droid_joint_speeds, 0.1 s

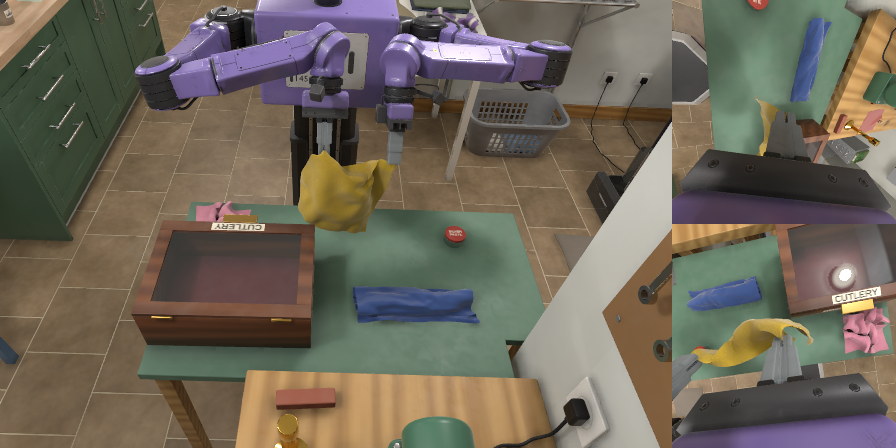R joints 93 21 103 123 -55 -133 -34, 389 3 288, 41 0 -91, 0 -100 0, 2. L joints 102 61 95 143 -62 -112 29, 386 158 270, 41 0 -91, 91 1 41, 2. Torso joints 834. Base. Camera 1200 9 931, -68 2 -73, -1 100 4

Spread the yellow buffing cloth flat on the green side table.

[0.00, 0.00, 0.00, 0.00, 0.00, 0.00, 0.00, 1.00, 0.00, 0.00, 0.00, 0.00, 0.00, 0.00, 0.00, 0.95, 0.000, 0.000, 0.000, 0.00]
